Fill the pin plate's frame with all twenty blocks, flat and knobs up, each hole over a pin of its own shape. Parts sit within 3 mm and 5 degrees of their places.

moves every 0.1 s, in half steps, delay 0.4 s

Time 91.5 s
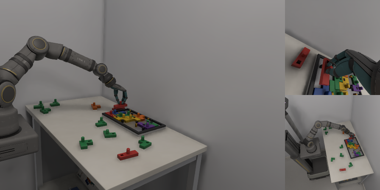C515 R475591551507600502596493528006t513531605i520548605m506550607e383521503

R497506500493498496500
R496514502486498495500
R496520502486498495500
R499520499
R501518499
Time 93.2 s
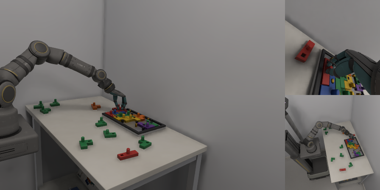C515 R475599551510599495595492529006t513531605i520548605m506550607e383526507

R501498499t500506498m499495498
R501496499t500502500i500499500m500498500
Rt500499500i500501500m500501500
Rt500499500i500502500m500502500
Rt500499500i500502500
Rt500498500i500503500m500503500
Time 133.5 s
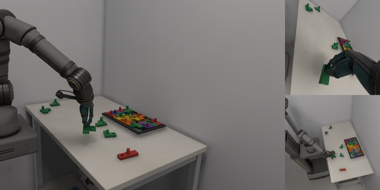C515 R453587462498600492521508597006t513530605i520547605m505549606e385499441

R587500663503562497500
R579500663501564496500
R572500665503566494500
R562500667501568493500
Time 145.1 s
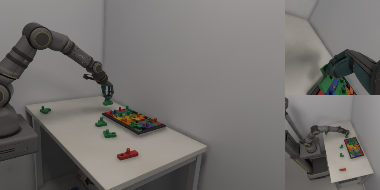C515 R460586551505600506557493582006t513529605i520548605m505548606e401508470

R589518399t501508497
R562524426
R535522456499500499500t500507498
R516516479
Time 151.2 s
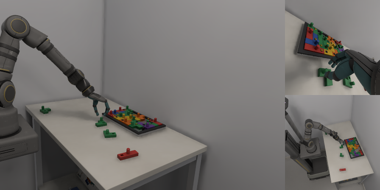C515 R455597514508600500600492501023t512522605i520557605m505557606e374502480

R503502500
hold
hold
R501500499500502500500
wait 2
Rt500502500i500499500m500499500
R501514499t500507500i500494500m500494500
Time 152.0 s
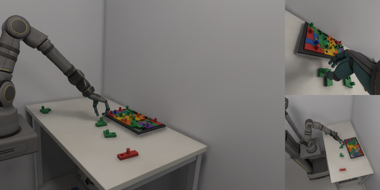C515 R455597514508600500600492501023t512522605i520557605m505557606e374502480

R501528499
R501532499t500506500i500494500m500494500
R500526500t500506500i500494500m500494500
R500514500t500506500i500494500m500494500
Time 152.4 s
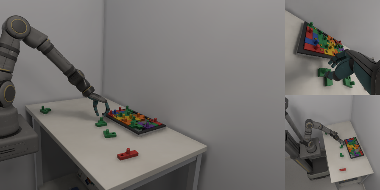C515 R455597514508600500600492500022t512523605i520557605m505556606e374502480

Rt500501500i500494500m500499500
Rt501504498i499498499m500498498
Rt501508497i499497498m500496497
hold
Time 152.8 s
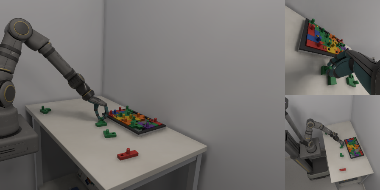C515 R455602514508600500600492500007t512530605i520550606m505549606e374504485

R503502500t501506498m500497499
Rt501505498i499498499m500498499
hold
R501482499t501506498
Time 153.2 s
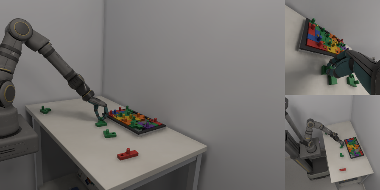C515 R455602514508600500600492500006t512530605i521548605m505549605e374504486

R501450499i499497499m500497499
R506424500t500505499i499497499m500498499
R516416503
R546430512499498501500
R592452527499494501500
R636474537499492501500
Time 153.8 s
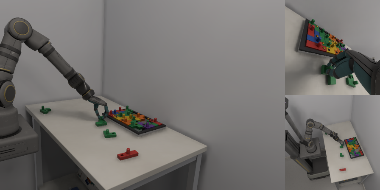C515 R455600514508600500600492500006t513530604i520549605m505549605e374503483

R666488546500490500500
R678498548500490500500t501506498m500497499
R682504549500490500500t501507498
R666512546501490499500
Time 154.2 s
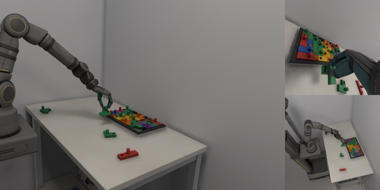C515 R462587516508600500600492501006t512530605i520549605m505549605e377501477

R639520537501492499500m500496499
R596524525
R556524513501496499500
R524518506
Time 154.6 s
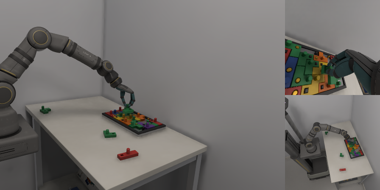C515 R491586525507600499600493507006t513531604i520549605m505549605e397513486

R509510502t500505498
Rt500505499m500497499
hold
hold
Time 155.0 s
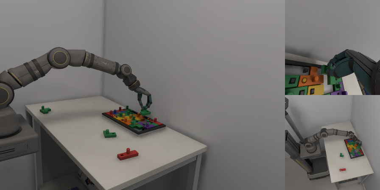C515 R510590530507600499599494510006t513531604i520549605m505549606e413530488

hold
R500502500496498499500
R500506500490498499500
R499510501486496498500
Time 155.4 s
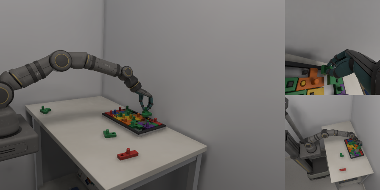C515 R511591531507600499599493511006t513530605i520549605m505549606e414532488

R497512500484496499500
R499514501
R500516500
R500518500
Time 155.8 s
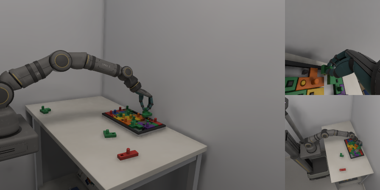C515 R511591531508600497599493512006t513530605i520549605m505549606e414532488

R500516497
R500516497
R500518497
R501518499
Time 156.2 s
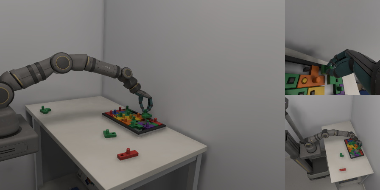C515 R510594531508599491599493514006t513530605i520549605m505549606e414535490

R501518499i500498499
R501512499
hold
hold
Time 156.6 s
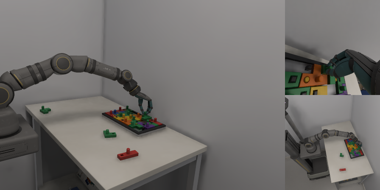C515 R510597530508599491599493514006t513530605i520549605m505549606e414536490

R500500500
hold
hold
Rt500503499i500499500m500498499
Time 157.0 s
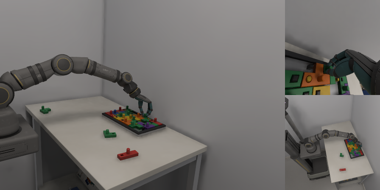C515 R511599530508599491599493514006t513530605i521549605m505549606e415537490

R500498500t500499500i500501500m500499500
R500496500m500501500
Rt500498500i500502500m500502500
Rt500498500i500502500m500503500
Rt500497500i500503500m500503500
Rt500496500i500503500m500504500
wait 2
Ri499500500m500500499
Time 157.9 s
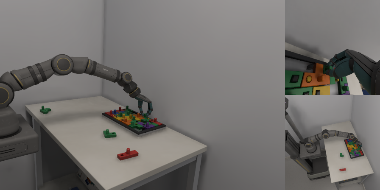C515 R510599530508599491599493514010t512528605i521551605m505551606e415536490

R500500497i499500500
hold
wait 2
R500472500t500497499i500503500m500503500
R500448494500502500500
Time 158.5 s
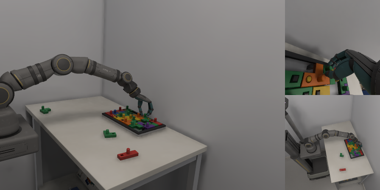C515 R510599530508599491599493514017t512524605i520554605m505554605e415536490

R494438473500508500500t500498500
R490452442501520499500
R481472396503536500500
R475486358506550500500
R469494332506558500500
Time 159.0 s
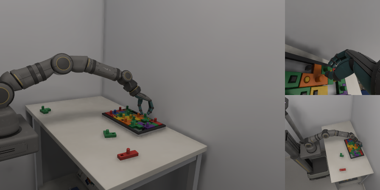C515 R510596530508599491599493514021t512523604i520556605m506556605e414535490

R467498322506562500500
R466500318504564498500
R467500316504564498500
R467500316504564498500
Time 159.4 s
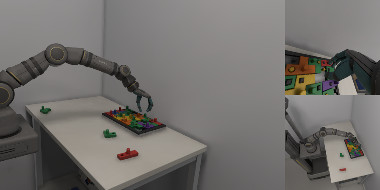C515 R508589516507599491600492496023t512522605i520557605m505557605e409524487

R467500316504564498500
R467504319503564497500
R467508325503562497500
R471522350501554496500
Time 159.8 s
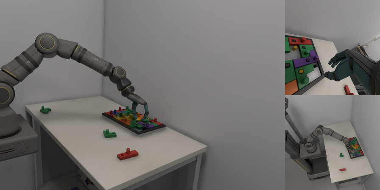C515 R503589485505600493592492461023t512522605i520557605m505557605e403516483

R477534379500544497500
R485540421499528499500
R492534458500514500500
R496522483500506500500
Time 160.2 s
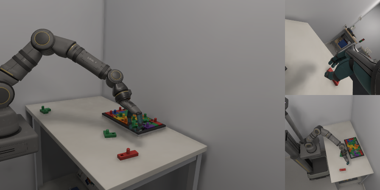C515 R497590454504600494571493430023t512522605i520557605m505557605e403513479

hold
hold
hold
hold
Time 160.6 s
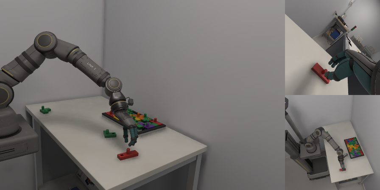C515 R494596438504600493555492417023t512522605i520557605m505557605e407516478

hold
R501500501
hold
R501500501
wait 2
R501516501t500506500i500496500m500495500
R501530501
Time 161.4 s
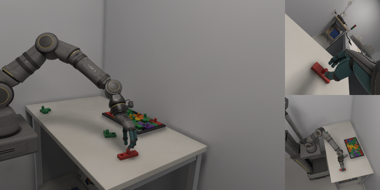C515 R494597437504600493554492416023t512522605i520557605m505557605e408517478

R500534500t500506500i500496500
R500526500t500506500i500495500m500495500
R500514500t500505500i500495500m500495500
Rt500505500i500495500m500495500
R500502500t500500499i500495500m500501500
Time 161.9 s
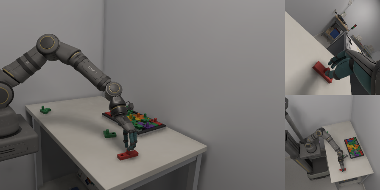C515 R494600437504600493554492416014t512526605i520554605m505553605e409518479

Ri500495500
Rt501507498i500499499m500497499
Rt501509498i499499499m500495499
Rt501508499i499500499
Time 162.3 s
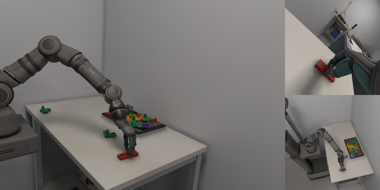C515 R494602437504600493554492416007t512529605i520549606m506550606e410519479

hold
R500482500t500505499
R500450500i500498499m499495498e481472483
R502422504500498500500
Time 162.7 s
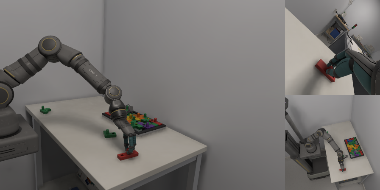C515 R494603437504600493554492416006t513531605i520548605m506550606e410519479

R502416513500494500500
R502430540500482500500
R504452582500462500500
R504472620500444500500
R507488647500432500500
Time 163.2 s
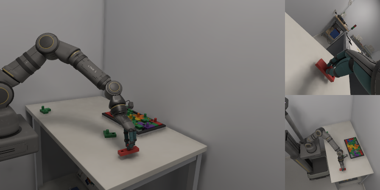C515 R494594438504600493555492417006t513531605i520548605m505550606e406514476

R506496660500428500500
R507498663500426500500
R507498663501424501500t500507498
R508498664501424501500
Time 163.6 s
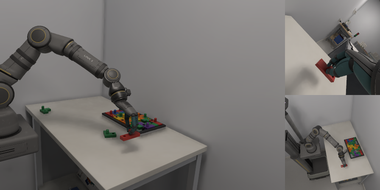C515 R495586452506600494572492432006t513531605i520548605m505550606e399509476

R508500664501424501500i499498499m500495497
R508500664501424499500
R508500664503424500500
R508498664503424500500m500495498
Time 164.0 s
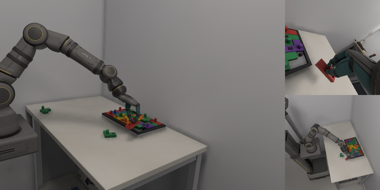C515 R495586477507600497593492464006t513531605i520548605m505550606e396508477

R508500661501424501500
R508502661501426501500
R509508645503432500500
R509518624503442500500
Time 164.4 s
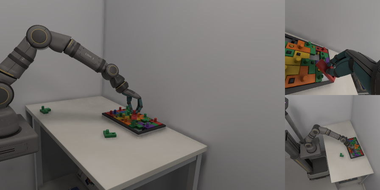C515 R496586505508600500599492508006t513531605i520548605m505550605e400509476

R507522587503458500500
R505524551503474500500
R501518523
R502510507t499507498i500499500
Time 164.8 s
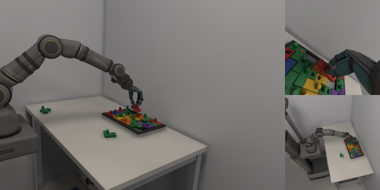C515 R497587533506600502586493550006t513531605i520548605m505550605e410518475

Rt499506498m500496498
hold
hold
hold
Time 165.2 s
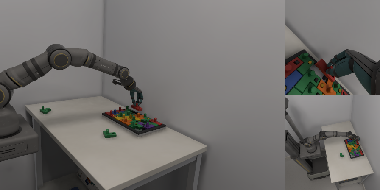C515 R498590545506600504575493566006t513531605i520548605m505550605e417526477

hold
R500500497
Rm500495498
hold
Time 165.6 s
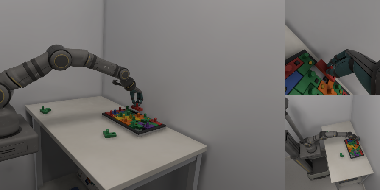C515 R498591545506600505575492566006t512531605i520548605m505550605e417527477

hold
R497506500497498506500
R497514500496496513500t499507498i500498500
R497520500496496513500
R500520500
R500518500
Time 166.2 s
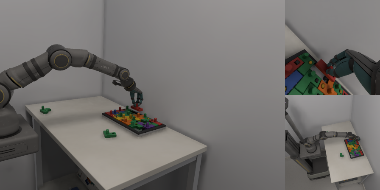C515 R498591545505600505575493566006t512531605i520548605m506550605e417527477

R500518500t500507498
R501518499
R501518499i499498499
R501518499
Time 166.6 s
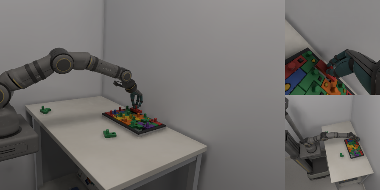C515 R497595545500600503574498567006t512531605i520548605m506550605e419530478

R501518499
hold
hold
Ri500499500
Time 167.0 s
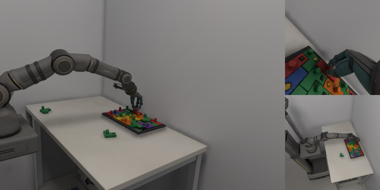C515 R497598545500600503574498567006t512531605i520547605m506550605e420531478

R499500499t500506499m500496499
hold
Rt501506498
Rm499495498
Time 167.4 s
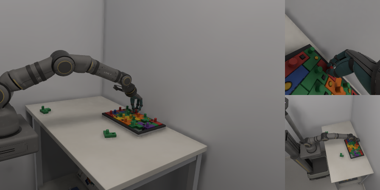C515 R497600545500600503574498567006t512531605i520547605m506550605e420532478

R500500500t500503499i500499500m500497499
R500498500t499500500i500499500m501500500
R500496500t500499500i500501500m500501500
Rt500498500i500502500m500502500
Rt500498500i500503500m500503500
Rt500497500i500504500m500503500
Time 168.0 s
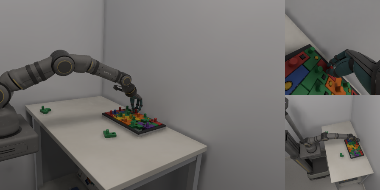C515 R497599545500600503574498567006t512530605i520548606m506551606e420532478

Rt500494500i500505500m500505500
Rt500496500m500502500
Rt500498499m500499499
R501492499t501499499i500502499m500499499
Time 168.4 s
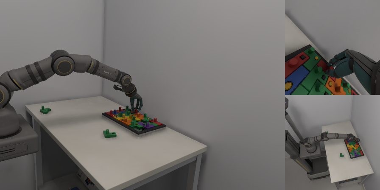C515 R497599545500600503574498567011t512528605i520550606m506553606e420532478

R500466500t501497500i500503500m500501500
R493446502
R472442507500506500500t500498500
R443456516499516501500
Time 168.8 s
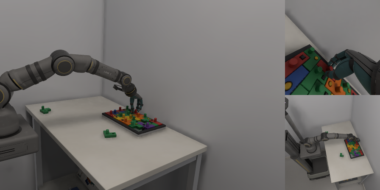C515 R497599545500600503574498567018t512524605i520554606m506555606e420532478

R402474525496528502500
R367488531496536502500
R346496527497540503500
R338498521497542503500
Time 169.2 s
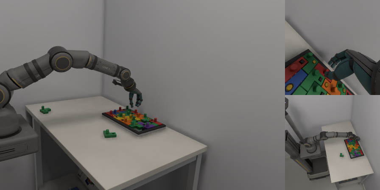C515 R495591546500600503575498566023t513522605i520557606m506557606e418528478

R336498514497544503500
R336498511496544504500e389458513
R335498507496542504500
R334498501496540504500
